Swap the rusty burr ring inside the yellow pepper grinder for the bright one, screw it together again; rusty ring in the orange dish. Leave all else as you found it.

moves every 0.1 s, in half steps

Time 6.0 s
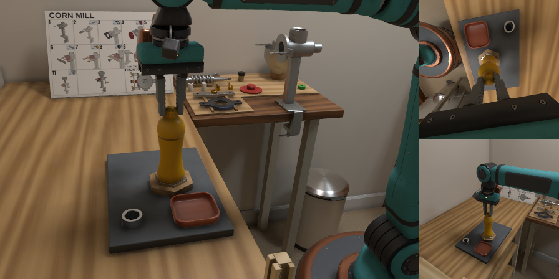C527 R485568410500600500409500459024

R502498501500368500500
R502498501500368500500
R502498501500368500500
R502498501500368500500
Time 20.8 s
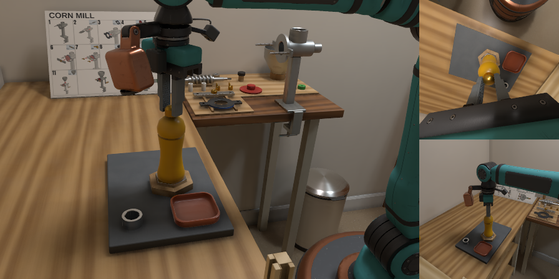C527 R485568410499600500580501440023

R502498501500368498500
R502498501500370498500
R502498501500370498500
R502498501500368500500
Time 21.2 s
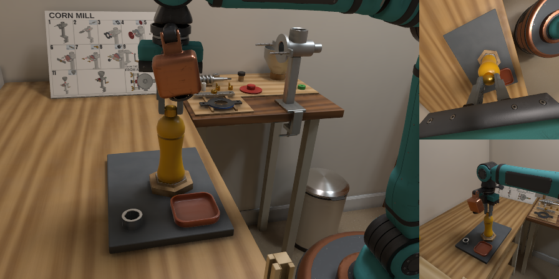C527 R485568410500600500598501519023

R502498501500368500500
R502498500502368500500
R502498500502368500500
R502498500502372500500
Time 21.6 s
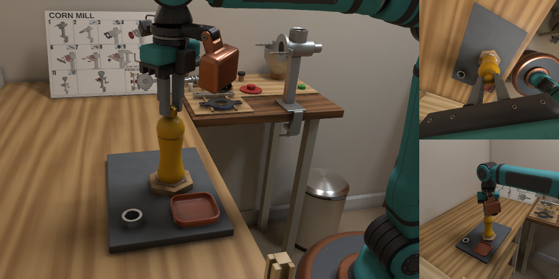C527 R485568410500600500561500579023

R502498501500382500513
R502498501500420500500
R502498501500460500500
hold
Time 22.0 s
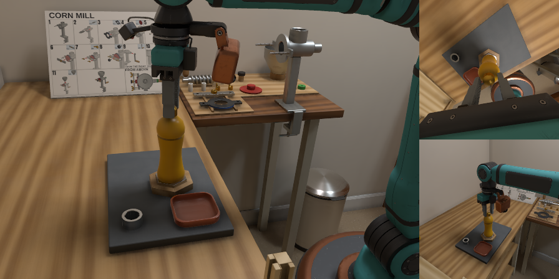C527 R485568410500600500509500600036

R502496500500506500500
R502496500500544500500
R502498500500586500500
R502498501500616500500
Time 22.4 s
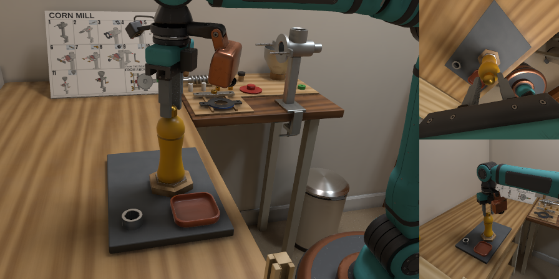C527 R485568410500600500541500591036

R502498501500628500500
R502498501500630500500
R502498500500632500500
R502498500500632500500
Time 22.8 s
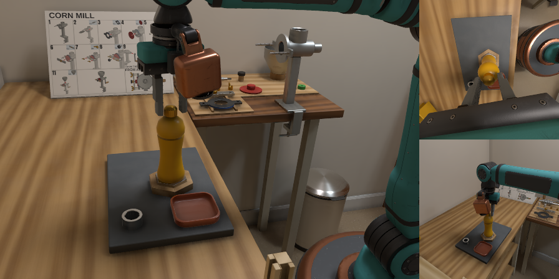C527 R485568410500600500591500542036

R502498500498632500500
R502498501498632500500
R502498501500632500500
R502496501500632500500
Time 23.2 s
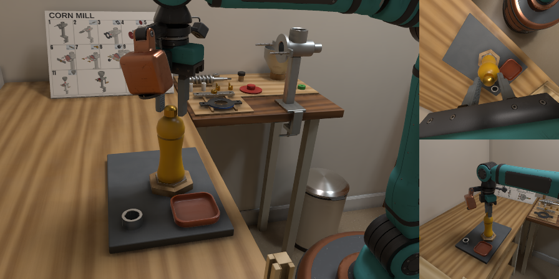C527 R485568410501600500587499452036

R502498500500632502500
R502498500500630502500
R502498500500630500500
R502496501500632500500
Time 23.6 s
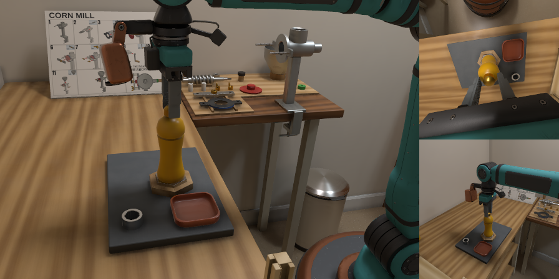C527 R485568410500600500524500403036

R502496501500632500500
R502498501500632502500
R502498500500632500500
R502498500500632500500
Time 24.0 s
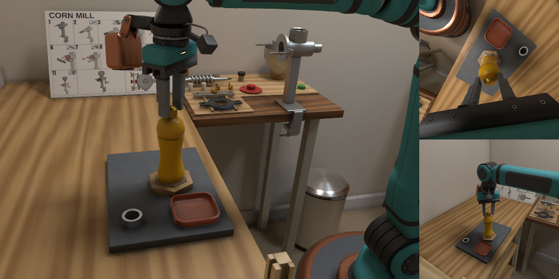C527 R485568410500600500444500417036

R502498500500632500500
R502498500500632500500
R502498501500632500500
R502496501500630500500
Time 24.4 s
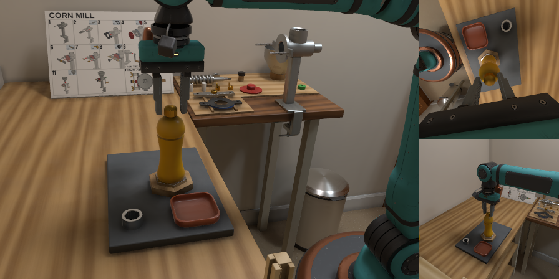C527 R485568410499600500401499486036

R502498501500630500500
R502498500500632498500
R502498500500632498500
R502498500500628498500
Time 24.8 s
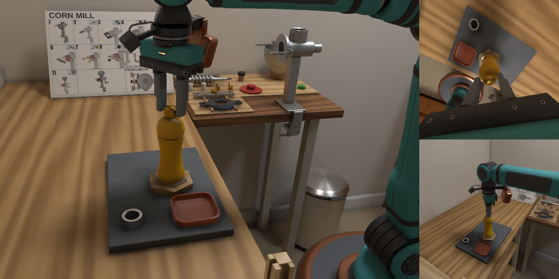C527 R485568410500600500423500563036

R502496500500618500500
R502498500500580500500
R502498501500540500500
R502498501
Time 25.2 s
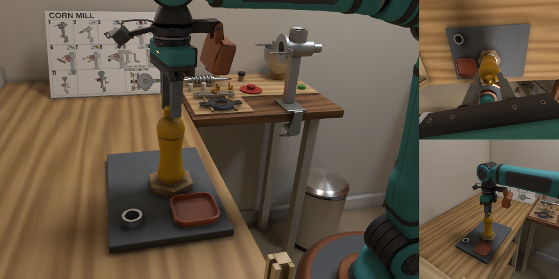C527 R485568410500600500459500591036

R502498501500500500478
hold
hold
hold
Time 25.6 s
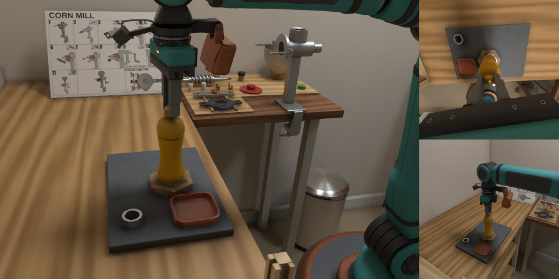C527 R485568410500600500458500591024

hold
hold
R502498500500458500500
R502498500500414500500
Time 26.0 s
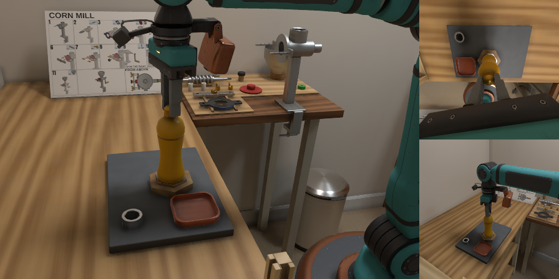C527 R485568410500600500453500588024

R502498500500380500500
R502498500500372500500
R502498500500370500500
R502498500500368500500
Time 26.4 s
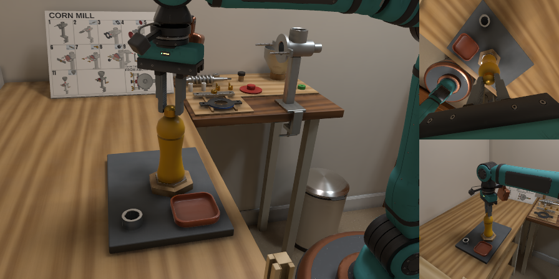C527 R485568410500600500402500520024

R502498500500368500500
R504498499500368500500
R504498499500368500500
R504498499500368500500
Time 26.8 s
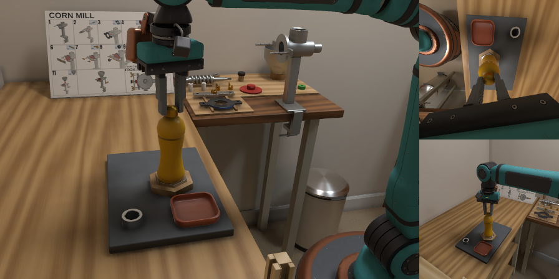C527 R485568410500600500419500441024

R502498500500368500500
R502498501500368500500
R502498501500368500500
R504498501500368500500
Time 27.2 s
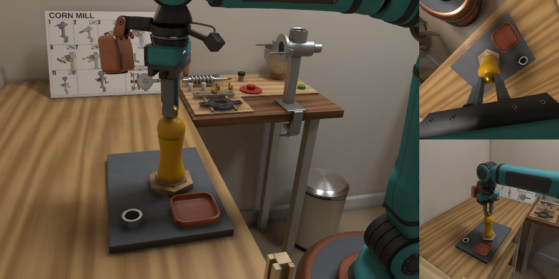C527 R485568410500600500479500402024

R504498501500370500500
R502498501500370500500
R502498501500368498500
R502498500500368498500
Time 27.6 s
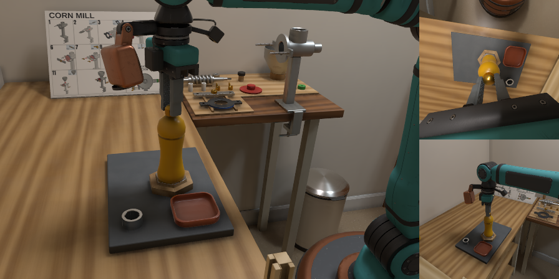C527 R485567410499600500558500418024

R502498500500368500500
R502498501500368500500
R502498501500368500500
R502498501500368500500
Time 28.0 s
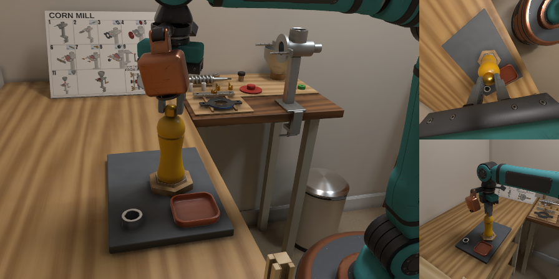C527 R485567410499600500600501498024

R502498501500368500500
R502498501502368500500
R502498500502368500500
R502498500502370500500
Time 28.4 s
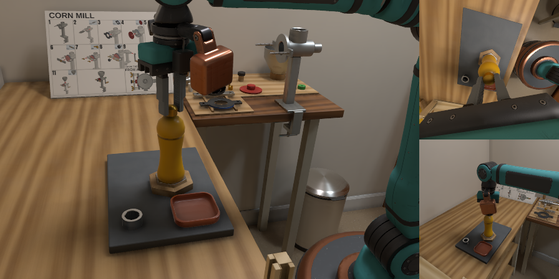C527 R485567410499600500576501565024

R502498501500372500500
R502498501500382500513
R502498501500418500500
hold
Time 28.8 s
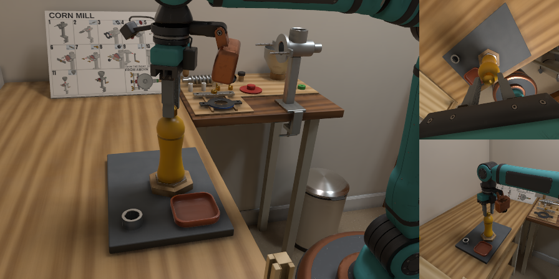C527 R485568410500600499511501599037

hold
R502496500500506500500
R502496500500544500500
R502498500500584500500
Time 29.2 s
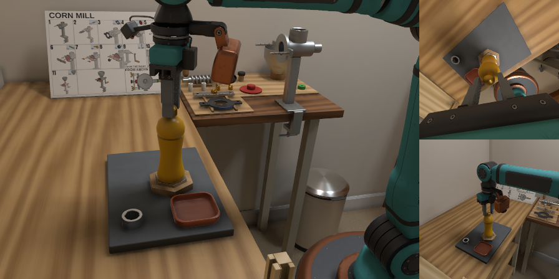C527 R485567410500600500524500597037

R502498501500616500500
R502498501500628500500
R502498501500632500500
R502498500500632500500
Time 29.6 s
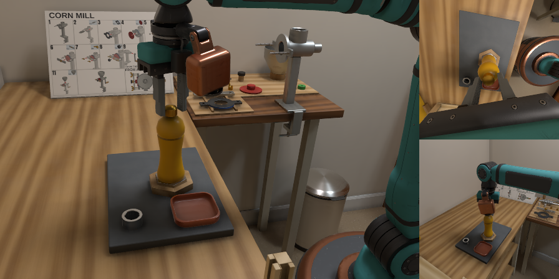C527 R485567410500600500586500551037

R502498500500632500500
R502496500498632500500
R502498501498632500500
R502498501500632500500
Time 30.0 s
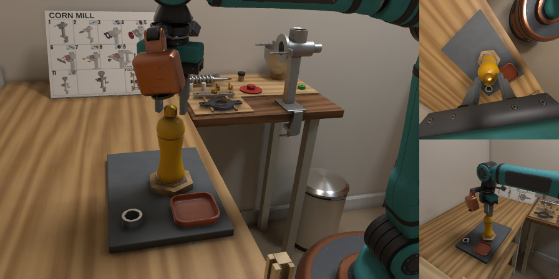C527 R485567410500600500596500471037

R502498501500630500500
R502498500500630502500
R502496500500632502500
R502496500500632500500
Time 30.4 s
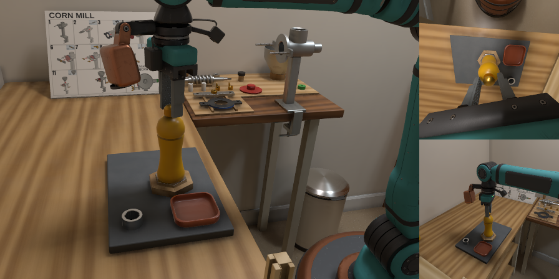C527 R485567410500600500543500410037

R502498500500632500500
R502498501500632500500
R502498501500632500500
R502498501500632500500
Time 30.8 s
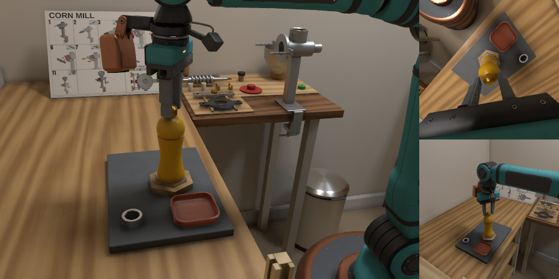C527 R485567410500600500462500407037

R502498500500632500500
R502498500500630500500
R502496500500630500500
R502498501502632500500
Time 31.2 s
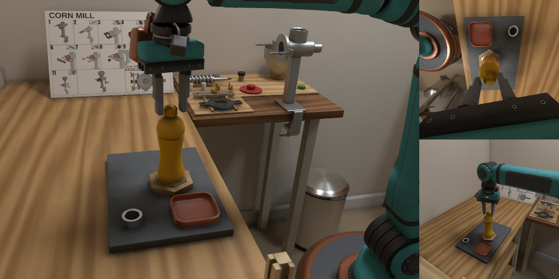C527 R485567410500600499410500456037

R502498501502632500500
R502498500500632500500
R502498500500632500500
R502496500500632500500
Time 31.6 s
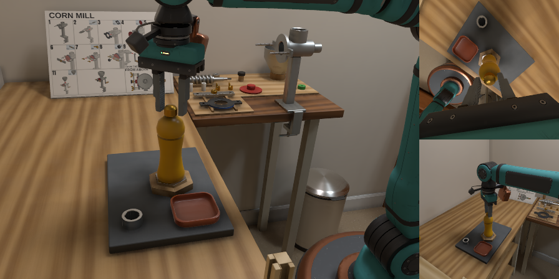C527 R485567410500600500411500546037

R502498500500628500500
R502498500500618500500
R502498501500580500500
hold
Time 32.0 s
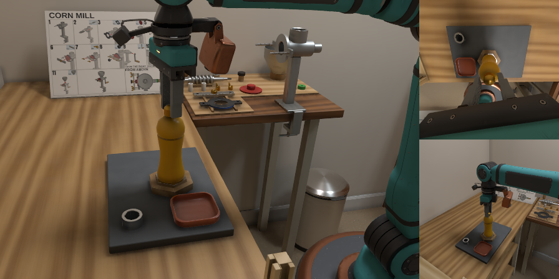C527 R485567410500600500457499590037

R502498501498510500500
R502498500498502500477
R502498500500500500500
hold
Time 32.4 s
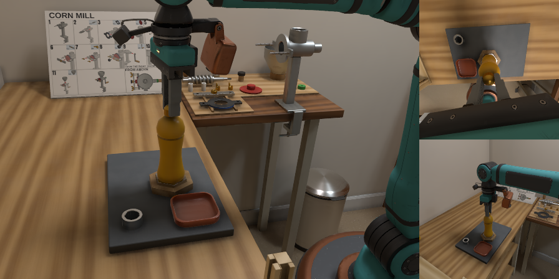C527 R485568410499600500459500591024

hold
hold
hold
R502496501500456500500
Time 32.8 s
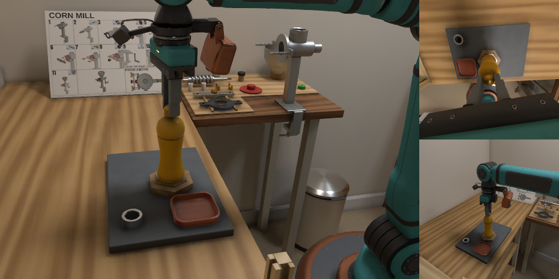C527 R485568410500600500458500591024

R502496501500414500500
R502496501500380500500
R502496500500372500500
R502496500500370500500
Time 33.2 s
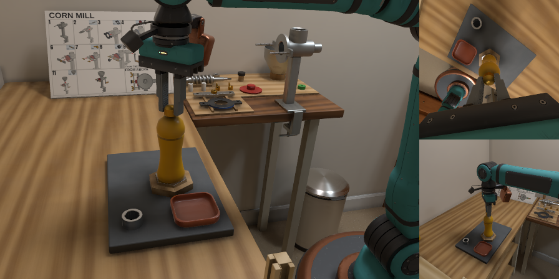C527 R485567410500600500408500539024

R502496500500368500500
R502496500500368500500
R504496499500368500500
R504496499500368500500
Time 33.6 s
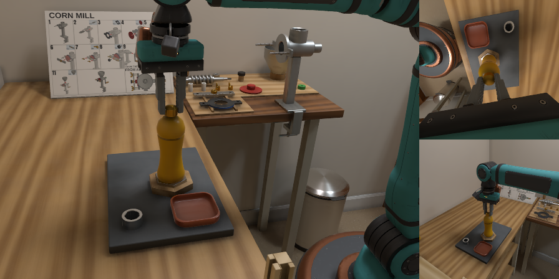C527 R485567410500600500409500459024

R504498501500368500500
R502498501500368500500
R502498501500370500500
R502498501500368500500
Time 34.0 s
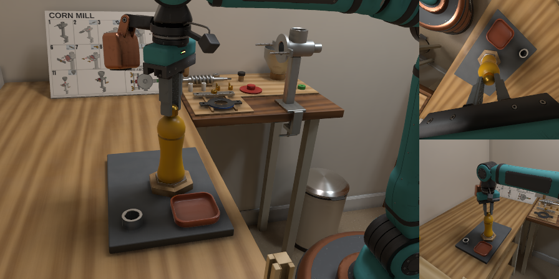C527 R485567410500600500469500405024

R502498500500368500500
R502498500500368500500
R502498500500368500500
R502498501500368500500
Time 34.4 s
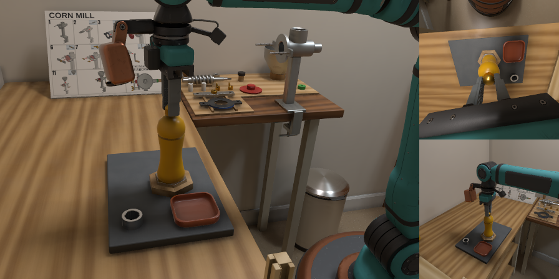C527 R485567410500600500549500413024

R504498501500368500500
R504496501500368500500
R502496501500368500500
R502498501500370498500
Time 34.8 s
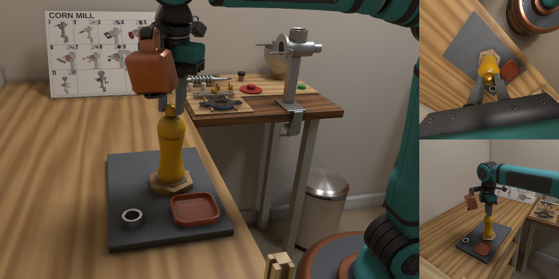C527 R485567410499600500598501478024

R502498501500370498500
R502498501500368500500
R502496501500368500500
R502496500502368500500
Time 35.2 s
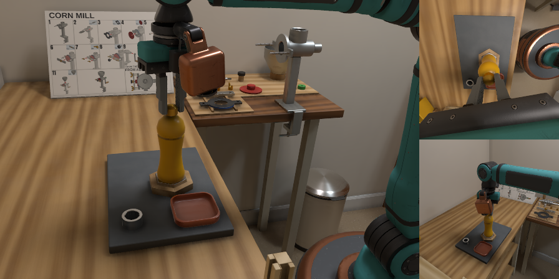C527 R485567410500600499582501557024

R502498500502370500500
R500498500500372500500
R502498501500382500500
R502496501500418500500
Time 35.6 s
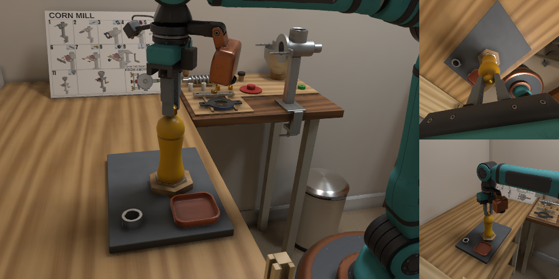C527 R485567410500600500519500598024

hold
hold
hold
hold
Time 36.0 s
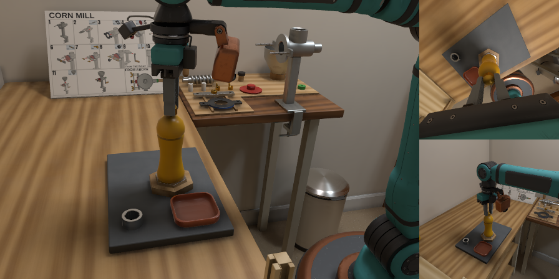C527 R485567410500600500509500600024

R502492500
R502484500
R502480500
R502484501
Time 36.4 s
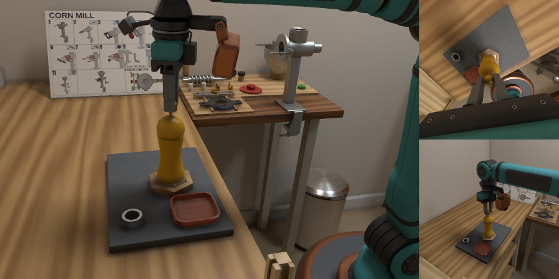C527 R485565410500600500510500600024

R502490501
hold
hold
hold
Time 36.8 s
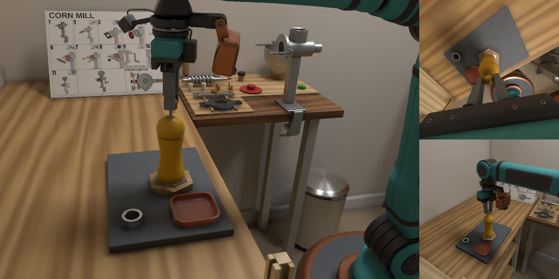C527 R485564410500600500510500600024

hold
hold
hold
R489488505500516502500
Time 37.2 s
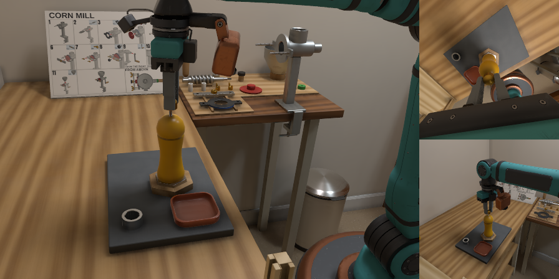C527 R485564410500600500510500600024

R473480508500536502500
R448488514500568500500
R432508518500594500500
R428532517500612500500
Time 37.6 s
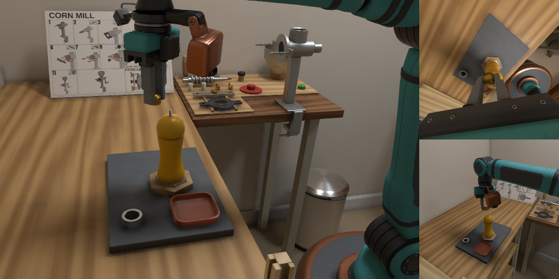C527 R475564412500600500552500585024

R437548513500618500500
R449562510499618502500
R456570506499618502500
R462578503500618502500
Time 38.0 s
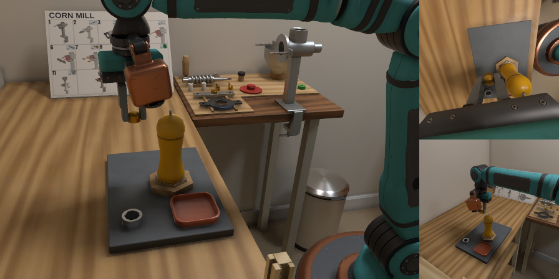C527 R465576414500600500596500527024

R463584501500618500500
R465588500500616500500
R467592500499612502500
R473592500499594502500
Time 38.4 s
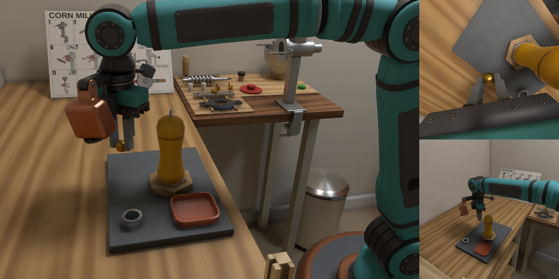C527 R459592414500600500590500456024

R482590500500570502500
R490574500500540500500
R498556499500518500500
R502534500
